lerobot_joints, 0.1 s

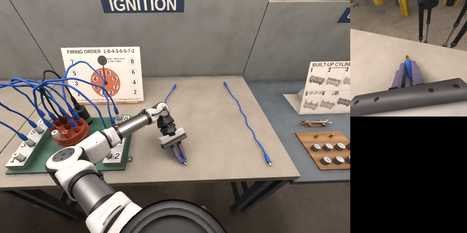R joints -58 75 102 101 -121 -94 -75, 580 -41 15, -65 -40 -65, -52 85 0, 15. Torso joints 663. Base. Head -2 47. Camera 250 -2 634, 68 -2 -73, -3 -100 0
{"j1.pos": -58.3, "j2.pos": 75.3, "j3.pos": 102.1, "j4.pos": 100.8, "j5.pos": -121.2, "j6.pos": -94.2, "j7.pos": -74.8, "grip.pos": 14, "t1.pos": 663.0, "forward.pos": 0.0, "left.pos": 0.0, "turn_left.pos": 0.0, "pan.pos": -1.7, "tilt.pos": 47.0}

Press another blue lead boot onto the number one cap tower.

{"j1.pos": -58.6, "j2.pos": 76.5, "j3.pos": 100.3, "j4.pos": 102.1, "j5.pos": -122.8, "j6.pos": -95.1, "j7.pos": -76.3, "grip.pos": 0, "t1.pos": 663.1, "forward.pos": 0.2, "left.pos": 0.2, "turn_left.pos": 0.0, "pan.pos": -1.7, "tilt.pos": 47.0}
